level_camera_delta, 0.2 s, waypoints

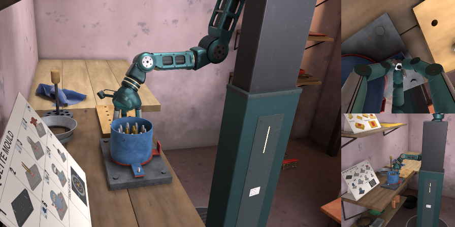R -116 479 954, 0 100 0, 67 0 74, 10, tips 0 -13 152, 14 8 152, -9 5 152. Base. Camera 539, 3 39 92, 100 -8 0

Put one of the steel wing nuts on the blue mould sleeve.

R500503500500500500490t500509496i487494493m507496496 B500500500
